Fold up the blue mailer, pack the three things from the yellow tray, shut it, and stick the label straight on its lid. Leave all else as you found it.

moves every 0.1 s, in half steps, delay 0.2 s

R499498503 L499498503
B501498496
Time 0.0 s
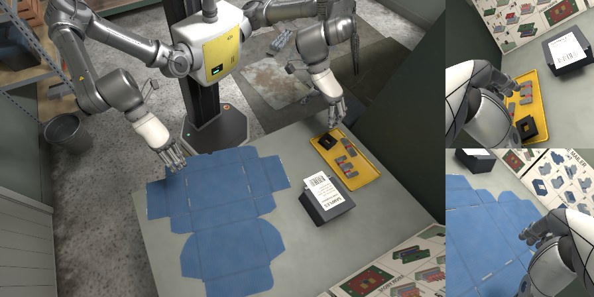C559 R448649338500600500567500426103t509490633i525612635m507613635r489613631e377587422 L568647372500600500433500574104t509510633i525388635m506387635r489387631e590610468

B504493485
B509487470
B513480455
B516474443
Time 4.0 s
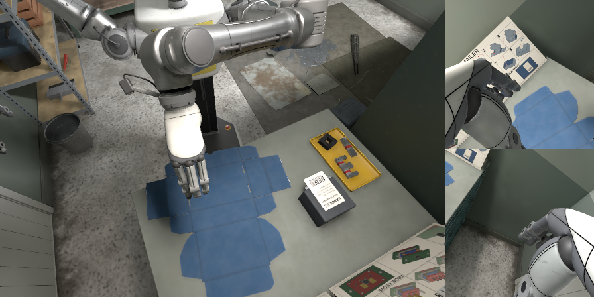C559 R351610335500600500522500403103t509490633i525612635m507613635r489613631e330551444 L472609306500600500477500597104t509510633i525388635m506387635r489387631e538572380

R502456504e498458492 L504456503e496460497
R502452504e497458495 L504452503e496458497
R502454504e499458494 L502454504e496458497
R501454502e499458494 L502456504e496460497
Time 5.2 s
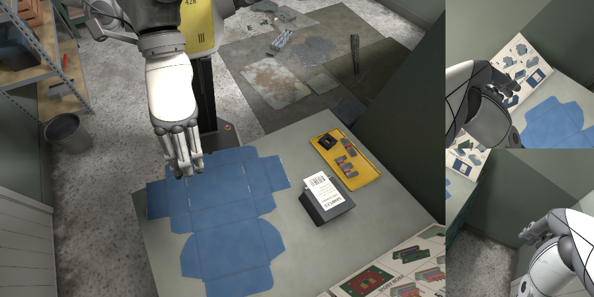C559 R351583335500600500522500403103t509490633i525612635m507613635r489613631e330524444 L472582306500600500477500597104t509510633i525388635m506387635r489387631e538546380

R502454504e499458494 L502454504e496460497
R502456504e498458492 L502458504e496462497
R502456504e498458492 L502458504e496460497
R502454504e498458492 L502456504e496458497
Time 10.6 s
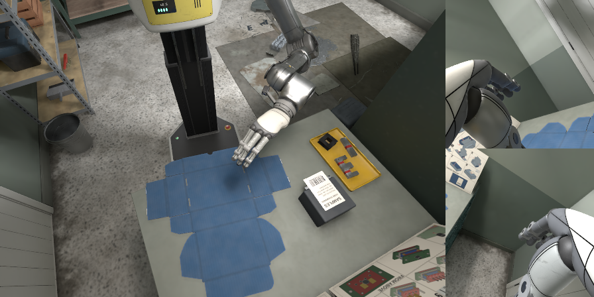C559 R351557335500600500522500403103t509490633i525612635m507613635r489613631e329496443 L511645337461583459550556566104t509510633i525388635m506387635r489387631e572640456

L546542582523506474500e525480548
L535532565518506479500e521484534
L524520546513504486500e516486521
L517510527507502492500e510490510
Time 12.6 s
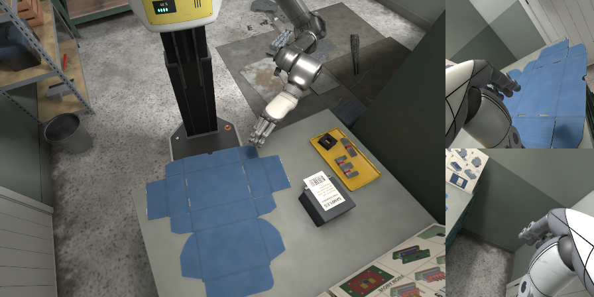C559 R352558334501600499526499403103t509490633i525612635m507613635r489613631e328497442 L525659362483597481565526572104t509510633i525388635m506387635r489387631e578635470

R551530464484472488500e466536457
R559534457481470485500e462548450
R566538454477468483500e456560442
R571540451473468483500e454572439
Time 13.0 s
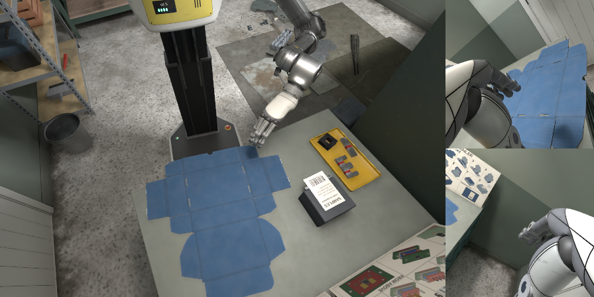C559 R363564326509599491542488410103t509490633i525612635m507613635r489613631e322504434 L525659362483597481565526572104t509510633i525388635m506387635r489387631e578635470

R574542447469472480500e453586432
R573548445466476479500e454600430
R568552446465482480500e456614430
R563560448466490484500
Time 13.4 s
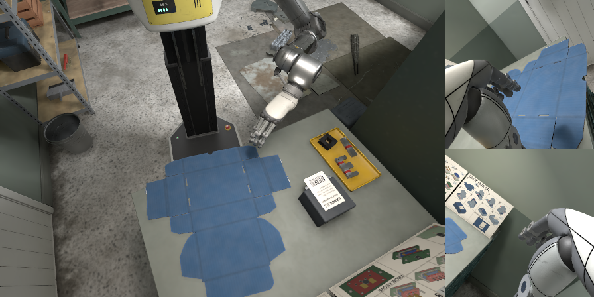C559 R376572315523595477555468423103t509490633i525612635m507613635r489613631e313520421 L525659362483597481565526572104t509510633i525388635m506387635r489387631e578635470

R555568450470498486500
R549580456476504490500
R540594465482508496500e488656452
R541608478489510501500e499662460
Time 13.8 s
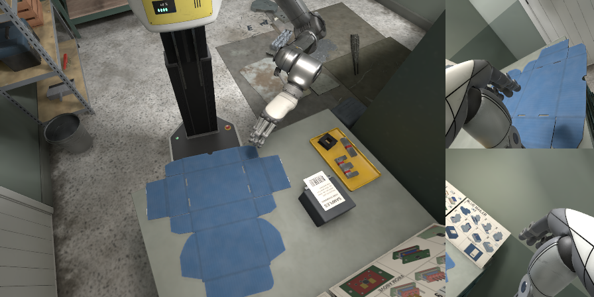C559 R388585303535585460555447436103t509490633i525612635m507613635r489613631e307547408 L525659362483597481565526572104t509510633i525388635m506387635r489387631e578635470

R539628497499510507500e508666473
R542630511504506512500e521664480
R547636529511500517500e531658490
R554634546517492518500e540650499
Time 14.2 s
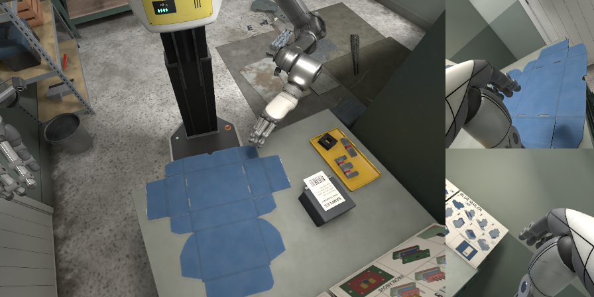C559 R396608299531583454552445435103t509490633i525612635m506613635r489613631e308579402 L525659362483597481565526572104t509510633i525388635m506387635r489387631e578635470

R562626562518484517500e548638506
R566614574518478517500e552628513
R571602582517472516500e556614516
R570584585516468514500e558602519
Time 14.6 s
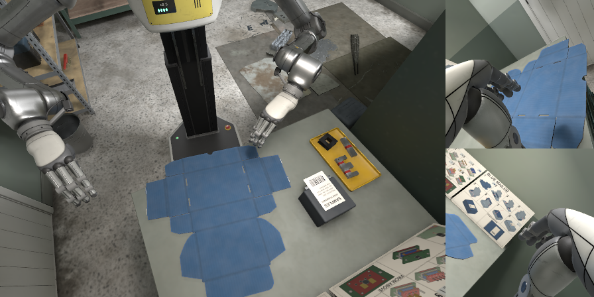C559 R409639311523592468565461435103t509490633i525612635m507613635r489613631e317608404 L525659362483597481565526572104t509510633i525388635m506387635r489387631e578635470

R567568584515468510500e556588520
R561552581512468505500e552574522
R555538573508468502500e547562520
R547528563505472502500e542550516
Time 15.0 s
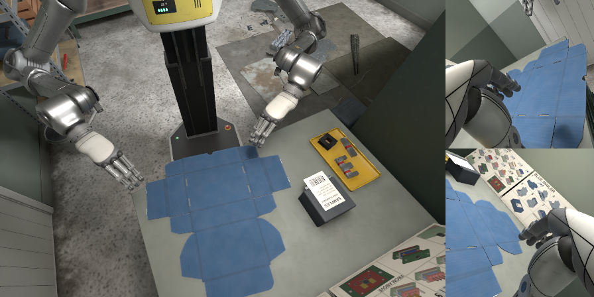C559 R421653327521596481579472446103t509490633i525612635m507613635r489613631e328628409 L525659362483597481565526572104t509510633i525388635m506387635r489387631e578635470

R538518550504476500500e535536511
R527510538504482500500e526524507
R515504524502490499500e515514503
R506502511e507506501
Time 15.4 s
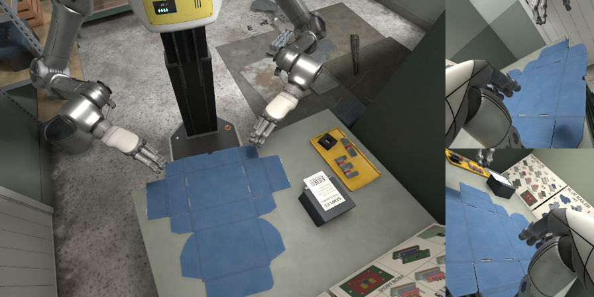C559 R430659339524597489588474461103t509490633i525612635m507613635r489613631e336636413 L525659362483597481565526572104t509510633i525388635m506387635r489387631e578635470

Re504502498
hold
hold
hold
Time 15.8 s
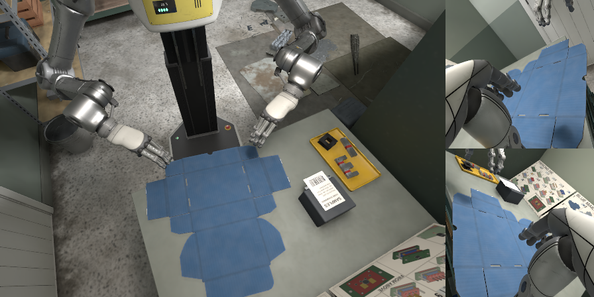C559 R432659341524597490589474463103t509490633i525612635m507613635r489613631e337637413 L525659362483597481565526572104t509510633i525388635m506387635r489387631e578635470

hold
R498498505
hold
hold
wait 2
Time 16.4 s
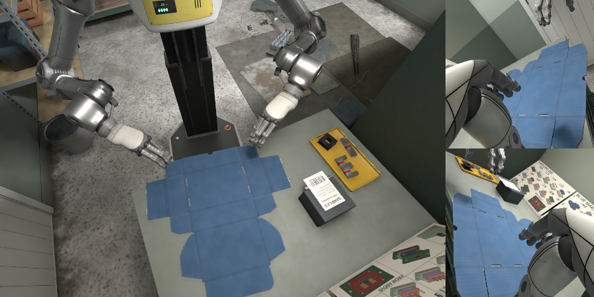C559 R432659341524597490589474463103t509490633i525612635m507613635r489613631e336637414 L525659362483597481565526572104t509510633i525388635m506387635r489387631e578635470

Li498500500m499514500r500505501
Li495500500m498542489r499529498
Li493500500m499560463r499563474
Li494500500m501547448r501561447
Lm502522459r505533447
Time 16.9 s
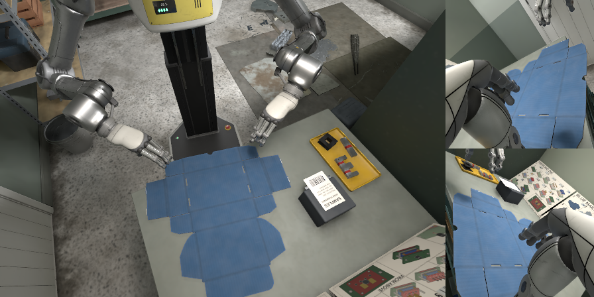C559 R432659341524597490589474463103t509490633i525612635m507613635r489613631e336637414 L525659362483597481565526572085t509510633i520388635m505431622r484422627e578635470

Lm501505481r502506469
Lm501501494r500502491
Lm500500498r500501495
hold
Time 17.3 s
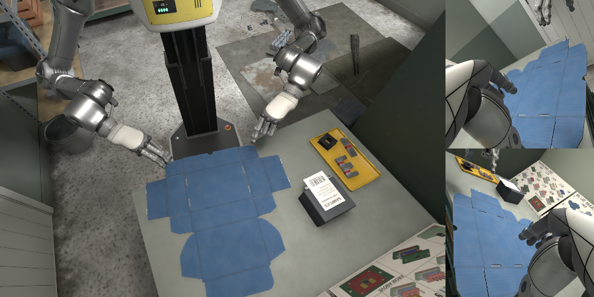C559 R432659341524597490589474463103t509490633i525612635m507613635r489613631e336637414 L525659362483597481565526572073t509510633i517388634m507453581r489456575e578635470

Ri498500500m499486500r500495501
Ri495500500m498458489r499471498
Ri493500500m499440463r499437474
Ri494500499m501453448r501439447
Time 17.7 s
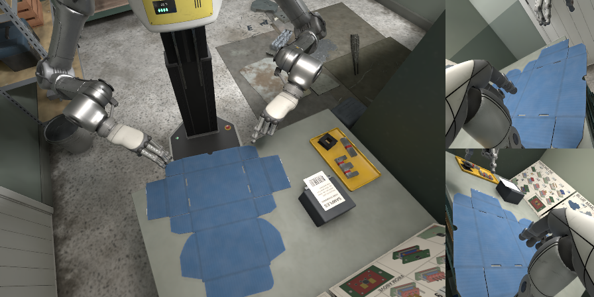C559 R432659341524597490589474463091t509490633i521612635m505582630r487593631e336637414 L525659362483597481565526572074t509510633i517388634m507453580r489456571e578635470

Rm502478459r505467447
Rm501495481r502494469
Rm501499494r500498491
Rm500500498r500499495
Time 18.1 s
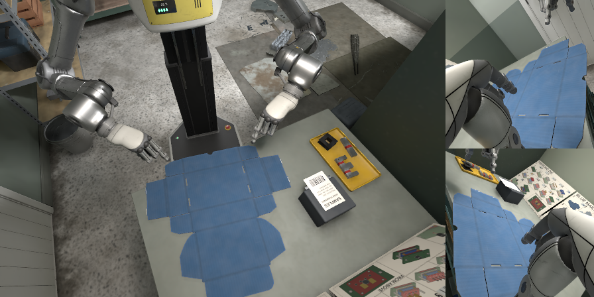C559 R432659341524597490589474463071t509490633i517608636m507547582r489545575e336637414 L525659362483597481565526572074t509510633i517388634m507453580r489456571e578635470

R508500498501502502500 L496508500498504501500t500496501i499507501
R542506485504512507500 L486538491493512508500t501493501i499510501
R575514471509524513500 L478572484489518513500t502490501i500512501
R596518463511532517500 L479588482490514510500t502490500i500510500
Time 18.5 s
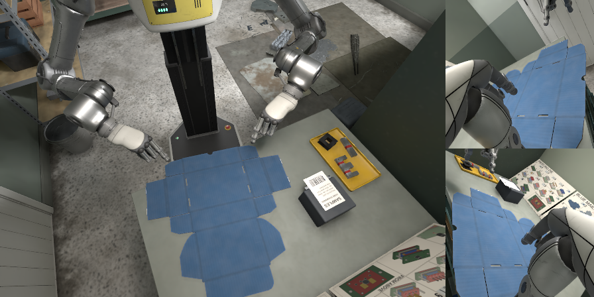C559 R435660340522597491589476460071t509490633i517608636m507547580r489544571e340639411 L523662362480596479567529569066t509506634i516395635m507453580r489456571e578636469

R599520461509532518500 L484590486496506505500t501491500i500510497
R597518464509532518500 L488584495t502491497i500510493e469526496
R593518466508532516500 L494572501t502491494i500510491e472522499
R590524466507526512500 L497542504t502490491i500504495
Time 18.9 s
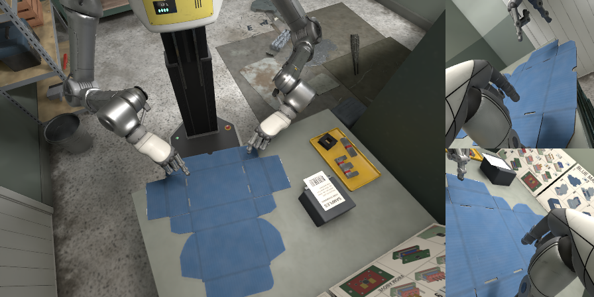C559 R454665332509600496580490440071t509490633i517608636m507547580r489544571e365648400 L520680358474594477569534563047t511494634i516409632m507453580r489456571e573640468

R584534467503518510500 Lt501495494i500504495
R562552476501510506500 L498500501t501496495i500503497
R536564487 Lt500497498i500501500
R513566495 Lt500493500i501507500m500500499r500500499
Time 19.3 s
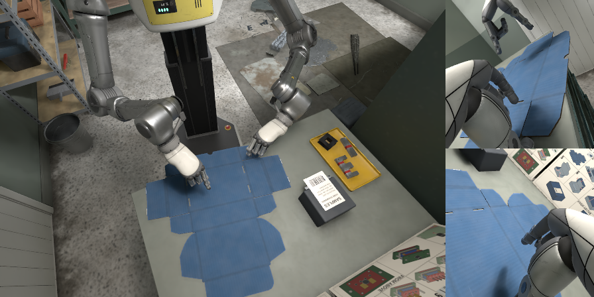C559 R470672326501600499571499429071t509490633i517608636m507547580r489544571e385650394 L520686358474594477569534563033t514484625i516416624m507453580r489456571e571642469

R500558500 Lt500501501i500500499m500500501r500501500
R496544500 Lt500499500i500499500m500500501r500500501
R496528502 Lt501492496i501506497m500500498r500500499
Lt501499497i500499499m500500499r500499500
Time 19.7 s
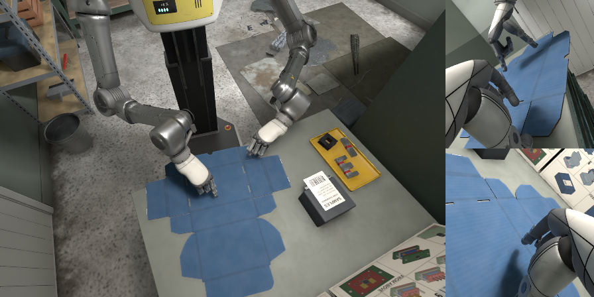C559 R472685325501600499571499429071t509490633i517608636m507547580r489544571e387651397 L520686358474594477569534563030t514482625i516417625m507453581r489457571e571642469

Lt500502499
Li499495501m500500501r500500501
Lm500500501
hold
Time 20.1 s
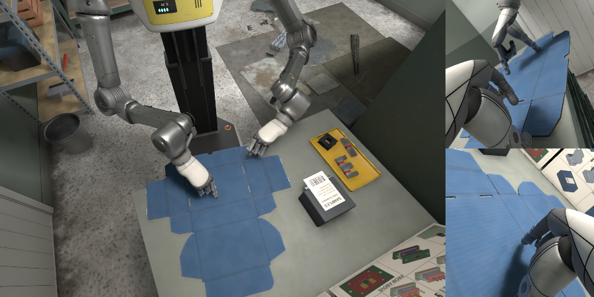C559 R472686325501600499571498429071t509490633i517608636m507547580r489544571e387652397 L520686358474594477569534563030t514481623i517418623m507453580r489456571e571642469

R498500501
L496498502
L496498500
hold
hold
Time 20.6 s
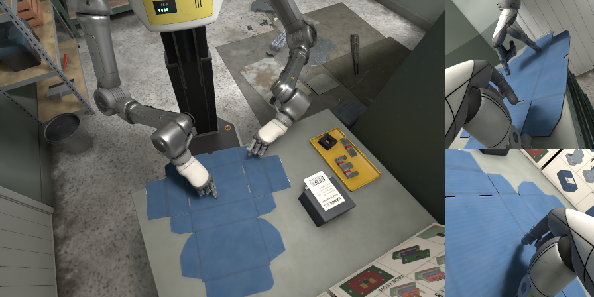C559 R472686325501600499571498429071t509490633i517608636m507547580r489544571e387652398 L519686358474594477569534563031t514482623i516417624m507453580r489456571e571642469

hold
R498506501 L499510503
R498514501 L498520501
R496520502 L494518501
R496518502 L488504499
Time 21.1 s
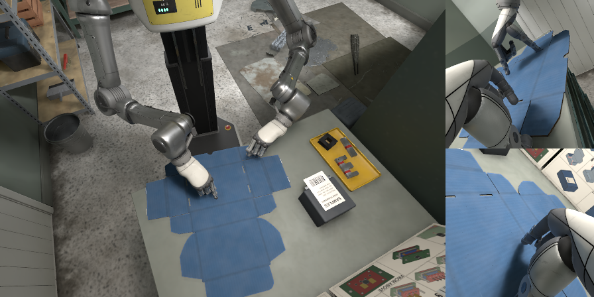C559 R472687325501600499571499429071t509490633i517608636m507547580r489544571e387652398 L519688358474594477569534563031t514482623i516417624m507453580r489456571e570642468

R498510501 L484502500
Ri500505498 L483500498
Ri500506498 L488492499
Ri500507498 L493482499
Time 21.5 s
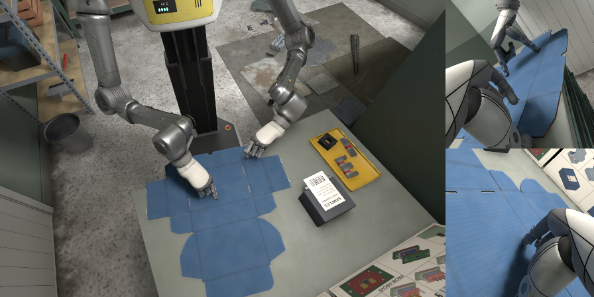C559 R472689325501600498571498429072t509489633i516608636m507547580r489544571e387652398 L517689358475594477569534563031t514482623i516417624m507453580r489456571e569643468

Ri500508497 L493472499
Rt500502501i500508497 L490466498t501497499
L486464499
L478460496t501496499
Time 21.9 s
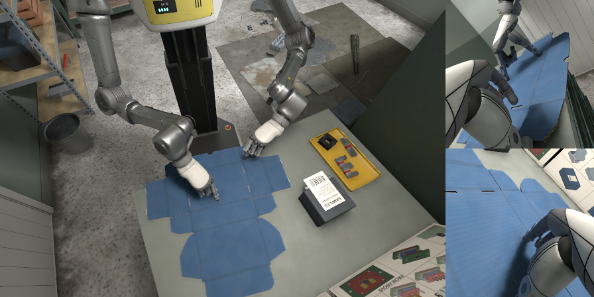C559 R472689324500600499571499429076t509488633i516614633m507547580r489544571e387652398 L516684357475594477569534563033t514484623i516417624m507453580r489456571e569643467

Rt500503501 L468458495
Rt500503501i500499500 L460460494t500500501
Rt500503501i500498501 L449468489
Ri500497501 L439480483t500501500e458528468
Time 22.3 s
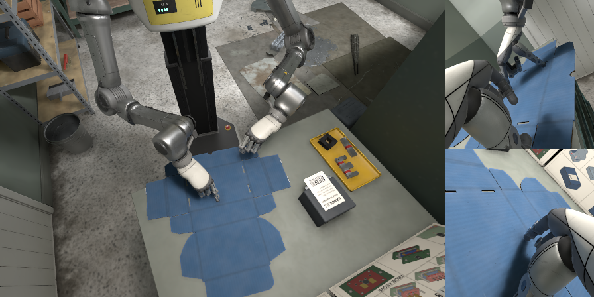C559 R472689324500600499571499429076t509489633i516616633m507547580r489544571e388652398 L511677356474594477569534563029t515481622i516417624m507453580r489456571e568644465

Rt500504501 L429498481
Ri500497501 L428514484
Ri500497501 L429526486
Ri500496501 L434534487
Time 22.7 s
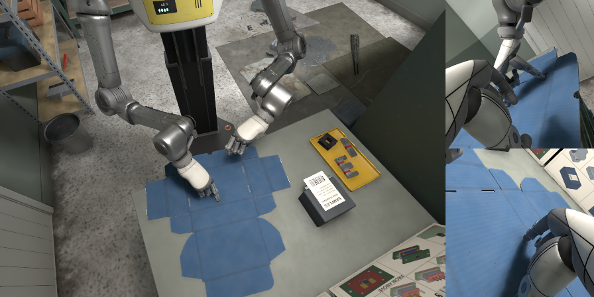C559 R472689324500600499571499429076t509489633i516615633m507547580r489544571e388652398 L497676353474594478569534563030t514481622i516417624m507453580r489456571e558650459

Ri500496501 L448538491
Rt501505501i500496501 L466538495
Rt501505502i500494502 L481530499
Ri500493502 L488520499
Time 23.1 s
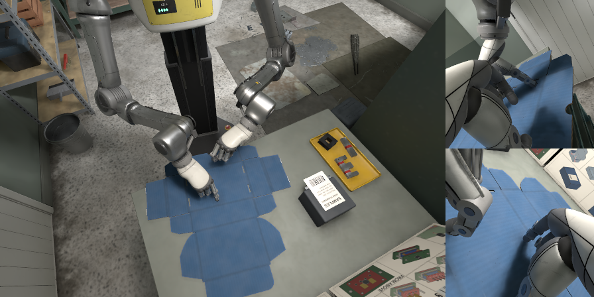C559 R472689324500600499571499429075t509489632i516613634m507547580r489544571e388652398 L487683350474594477569534563030t514481622i516417624m507453580r489456571e549654457

Rt501506502i500492502 L494510501
Ri501491503
Ri501490503
Ri501490503 L500498500
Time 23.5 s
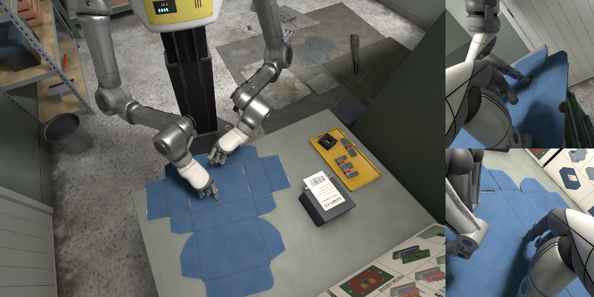C559 R472689324501600499571499429073t509489633i516610635m507547580r489544571e387652398 L485686350474594477569534563030t514482622i516417624m507453580r489456571e548655457

Rt501506502
Ri500491502
Rt501507502i500492501
Ri500493501 L500500500
Ri501494501
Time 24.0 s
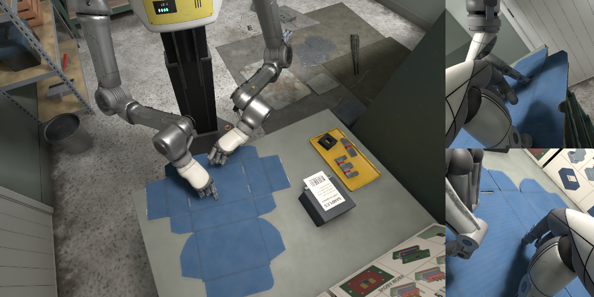C559 R472689324501600498571498429072t509489633i516607636m507547580r489544571e387652398 L485686350474594477569534563030t514482622i516417624m507453580r489456571e548655457

Rt501507502
hold
Rt501507502i501493502
Ri500492502 L500494500
Rt501508502 L503460501
Ri500492502 L509424504e513492491
L532420510e530484497
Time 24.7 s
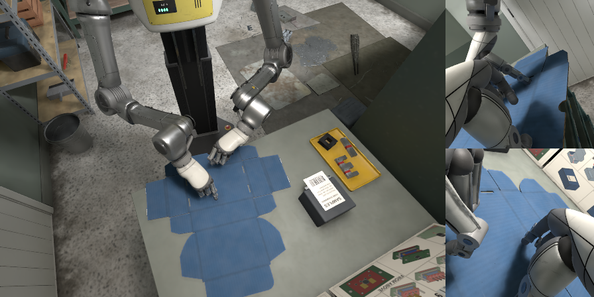C559 R472689324501600498571498429071t509489633i516607636m507547580r489544571e387652398 L486684350474594477569534563030t514482622i516417624m507453580r489456571e549654456

L561444517e553476510
Ri501493501 L586470522
Rt501508502i501494501 L599490524
Ri501495501 L601498523
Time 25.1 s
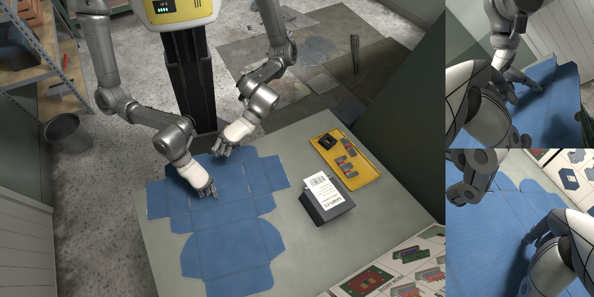C559 R472689324501600498571498429071t509489633i516606636m507547580r489544571e387652398 L497671353475594477569534563030t514482622i516417624m507453580r489456571e558650459

L596502524
L576522519
Rt501508502 L550544514e518488525
L523556506
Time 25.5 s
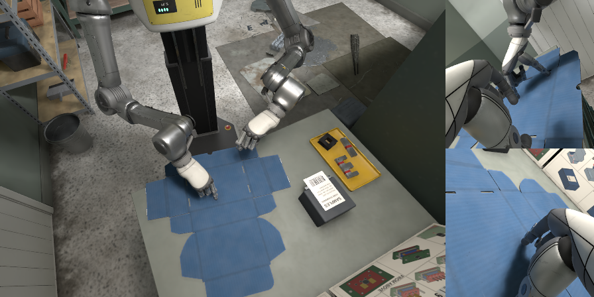C559 R472689324501600498571498429071t509490633i516607636m507547580r489544571e387652398 L515672357474594477569534563030t514482622i516417624m507453580r489456571e572641467

Rt501507501i501494501 L506556503
Rt501506501 L498546501
L498530501
Rt501505501 L498514501
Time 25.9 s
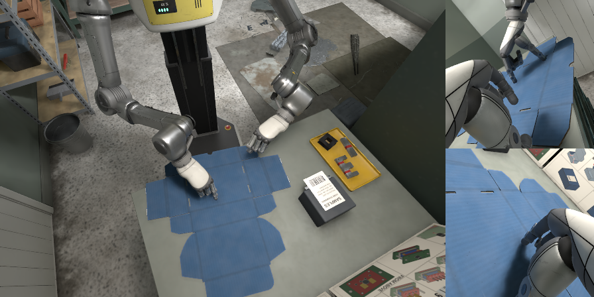C559 R472689324501600498571498429071t509490633i516607636m507547580r489544571e387652398 L519683358474594477569535563030t514482622i516417624m507453580r489456571e571642469

Ri501493502
hold
Ri501492502
hold
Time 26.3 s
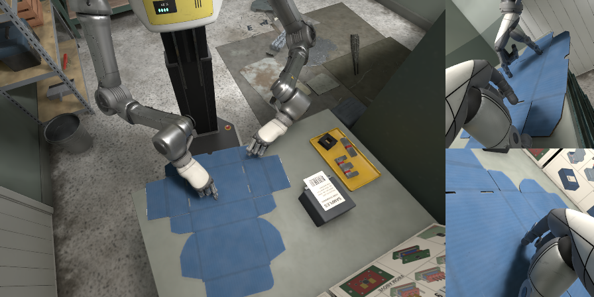C559 R472689324501600498571498429071t509489632i516606636m507547580r489544571e387652398 L519686358474594477569534563030t514482622i516417624m507453580r489456571e570642469

Ri501493501 L498502501
L498514501
L496522500
L490516498
L486504499
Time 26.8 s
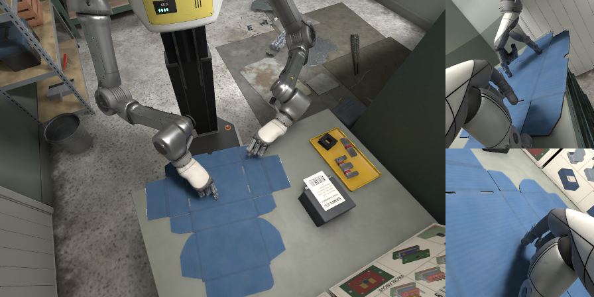C559 R472689324501600498570498429071t509489632i517606636m507547580r489544571e387652398 L519688358474594477569534563030t514482622i516417624m507453580r489456571e570643469

Ri501492502 L483502498
L483498498
L488490499t500500501
L494480501t500499501
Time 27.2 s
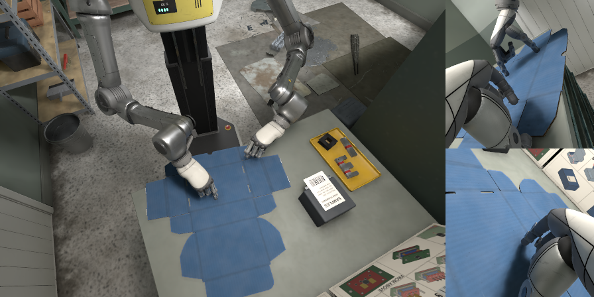C559 R472689324501600498571498429071t509489632i516606636m507547580r489544571e387652398 L517689358475594477569534563031t514483622i516417624m507453580r489456571e568644468

L494470501
L490466498t500497500
L483464498
Ri501494501 L475460495t501496500
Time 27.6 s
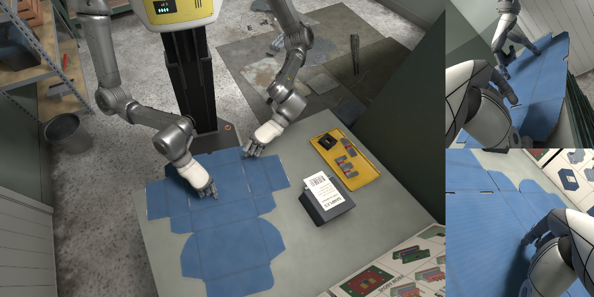C559 R472689324501600498571498429070t509490632i516605636m507547580r489544571e387652398 L516684358475594477569534563033t514484623i516417624m507453580r489456571e569643467

L467460493t501495499
L457464491t501493499
L442472485t501492499e462524475
L431486480t501492500
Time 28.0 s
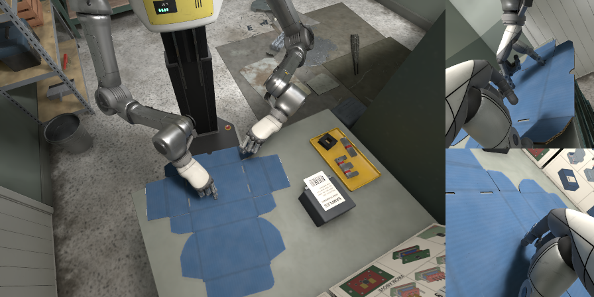C559 R472689324501600498571498429070t509490632i516605636m507547580r489544571e387652398 L512677357475594477569534563034t514486623i516417624m507453580r489456571e567644465

R497510504 L421508479t501491501
L421528479t501496501
L431528485t500502500
L440534489t499504500
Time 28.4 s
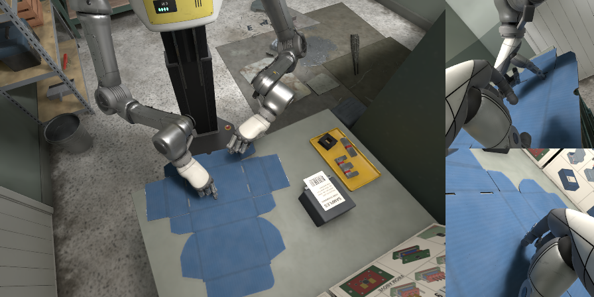C559 R472689324501600498571498429069t509490632i517604636m507547580r489544571e387652398 L498676353475594478570534563026t515478622i516417624m507453580r489456571e557650459

L453538493
L469536496
L483528498
Ri501494501 L490518498
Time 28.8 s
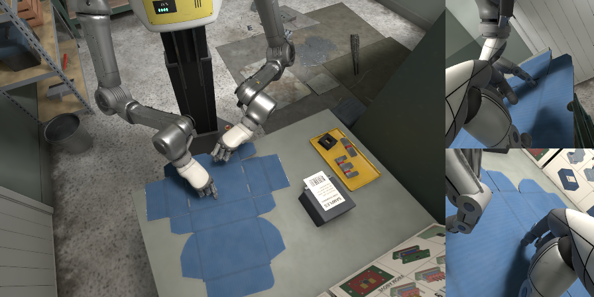C559 R472689324501600498570498429069t509490632i517604636m507547580r489544571e387652398 L487683350474594478569534563030t515481622i516417624m507453580r489456571e548654457

L496508500
hold
hold
hold
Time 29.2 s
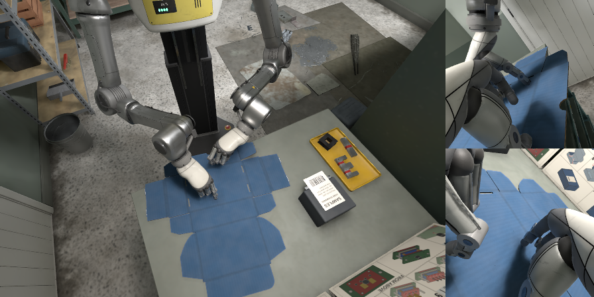C559 R472689324501600498570498429069t509490632i517604636m507547580r489544571e387652398 L485687350474594477569534563030t514481622i516417624m507453580r489456571e547655457

L503458501
L511420503e511494492
L535418511e531486499
L562444519500498500500
L586472525
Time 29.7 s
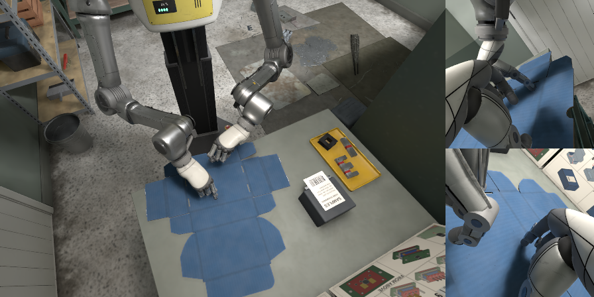C559 R472689324501600498570498429069t509490632i517604636m507547580r489544571e387652398 L488675351475594477569534563030t514481622i516417624m507453580r489456571e550653457

L595492526
L600500526
L595504524
L574522520500498500500e540474533
